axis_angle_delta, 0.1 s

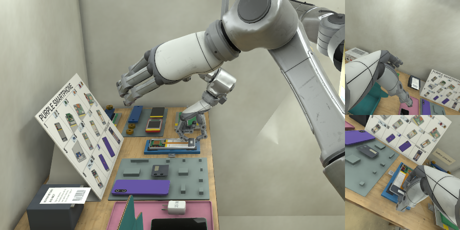R 521 -361 30, 1 11 -99, 100 -6 0, 14, tips 16 29 122, 18 72 124, 7 47 80, -11 43 71. L 612 263 442, 33 -71 -62, -89 -45 5, 104, tips 9 10 133, 25 -112 135, 7 -113 135, -11 -113 131. Base. Camera 580 985 653, 1 -93 -36, -100 1 -4

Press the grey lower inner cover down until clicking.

right position: -1.7 0.1 1.1; rotation: -0.50 0.85 0.19 2.6; gripper: 2.7; thumb: -0.1 -1.0 0.0; index: -0.1 1.0 0.0; middle: 0.0 0.0 -0.1; ring: 0.0 0.0 0.0
left position: 0.0 0.0 0.0; rotation: -0.88 -0.48 0.03 0.1
base: 0.0 0.0 0.0
